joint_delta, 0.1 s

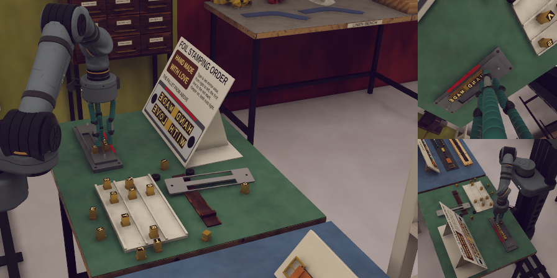R joints 43 -101 45 82 -17 62 38, 408 255 57, 0 -1 -100, 4 -100 1, 26. Torso joints 742. Base. Camera 80 -1230 853, 37 81 -47, 91 -40 2

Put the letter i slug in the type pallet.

R510565500499498500377510 B500500500
